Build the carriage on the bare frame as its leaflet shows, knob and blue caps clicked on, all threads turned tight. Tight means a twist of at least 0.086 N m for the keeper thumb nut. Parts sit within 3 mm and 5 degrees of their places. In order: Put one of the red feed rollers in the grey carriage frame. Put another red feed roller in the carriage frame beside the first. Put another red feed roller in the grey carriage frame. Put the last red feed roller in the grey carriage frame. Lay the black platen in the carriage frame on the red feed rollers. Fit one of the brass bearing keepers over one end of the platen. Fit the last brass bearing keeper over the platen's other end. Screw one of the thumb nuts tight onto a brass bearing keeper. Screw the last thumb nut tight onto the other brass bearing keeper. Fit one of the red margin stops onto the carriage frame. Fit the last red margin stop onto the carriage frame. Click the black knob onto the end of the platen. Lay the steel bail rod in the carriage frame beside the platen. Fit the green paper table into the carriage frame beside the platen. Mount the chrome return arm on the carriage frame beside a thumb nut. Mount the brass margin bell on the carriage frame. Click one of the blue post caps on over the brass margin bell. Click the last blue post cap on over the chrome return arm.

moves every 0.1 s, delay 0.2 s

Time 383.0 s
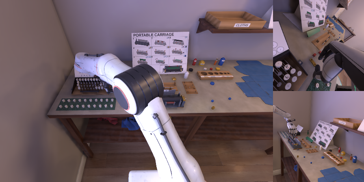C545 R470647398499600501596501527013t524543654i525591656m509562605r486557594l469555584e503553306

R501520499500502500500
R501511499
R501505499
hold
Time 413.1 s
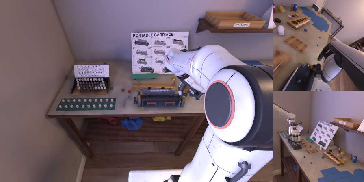C545 R575637378499600501600500502006t521547653i526585657m509564589r486561580l468559572e540532277

R493501509t502496502
R495503506500498500500t503500500
R496504501500493500500t503502500i500501500m500500501l500500501
R498503500500478500500t502504499i499502500m500499507r501498506l500499502
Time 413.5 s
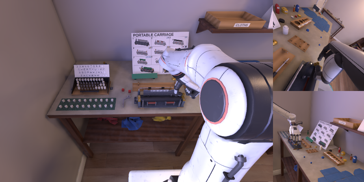C545 R571638381500600501600500503012t522541656i526585657m509564589r486561580l468559572e540532280

R500500500500463501500m500497510r500498505l501497507
R501498499500455501500t501503500m500498511r500497509l501498505
R501499499501456500500m500500507
R501499500502463500500t500501500m500500503r500499506l501500502
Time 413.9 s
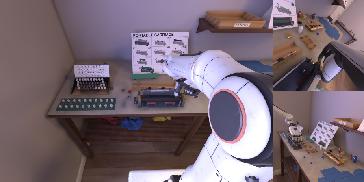C545 R570639382500600499591501541008t524545655i525587657m509561597r486559585l469557577e540531272

R501499499502471501500m500501502l501500502
R501499499501477501500t499500500l501500502
R502499500501486500500l500500502
Rl500500502
